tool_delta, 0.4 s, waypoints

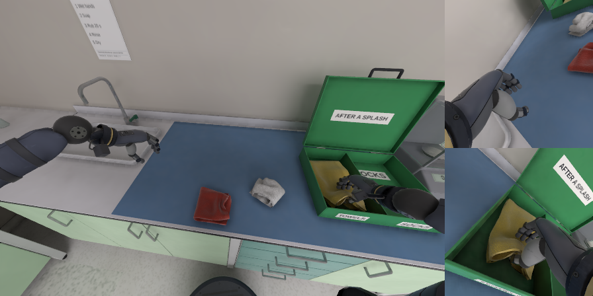R 474 526 303, 2 99 14, 14 -14 98, 41, tips 16 18 125, 21 75 126, 4 74 126, -12 74 122, -28 76 110. L -278 403 393, 10 99 10, -68 14 -72, 45, tips 15 -17 124, 21 -77 125, 4 -77 126, -13 -78 122, -28 -80 109. Base. Head -6 43. Camera 1479, 0 68 73, 100 0 0

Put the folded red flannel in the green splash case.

R506500444500500500510t498494500i500507500m500508500r500508500l500508500 L500501501500500500501t500500500i500500500m500500500r500501500l500500500 B500500500 E499500
